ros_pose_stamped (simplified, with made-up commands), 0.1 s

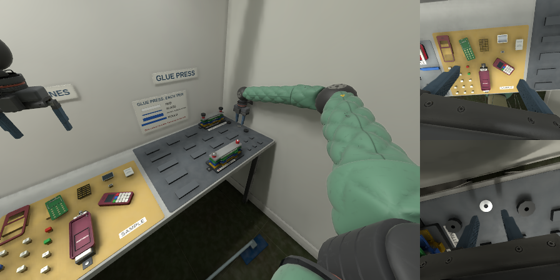R 919 -594 48, 0 1 -100, -95 -31 0, 43. L 677 298 322, 0 0 -100, 0 -100 0, 110. Base. Camera 145 -35 551, 75 -31 -59, -38 -92 0
right_pose: {position: {x: 0.9188, y: -0.5940, z: 0.0483}, orientation: {x: -0.808, y: 0.589, z: 0.004, w: 0.001}}
right_gripper: {position: 0.0426}
left_pose: {position: {x: 0.6772, y: 0.2979, z: 0.3224}, orientation: {x: -1.000, y: 0.000, z: 0.001, w: 0.001}}
left_gripper: {position: 0.1100}
base: {forward: 0.0000, left: 0.0000, turn_left: 0.000}

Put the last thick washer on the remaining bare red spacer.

right_pose: {position: {x: 0.9271, y: -0.6023, z: 0.0444}, orientation: {x: -0.808, y: 0.589, z: 0.001, w: 0.001}}
left_pose: {position: {x: 0.6769, y: 0.2982, z: 0.3223}, orientation: {x: -1.000, y: 0.000, z: 0.001, w: 0.001}}
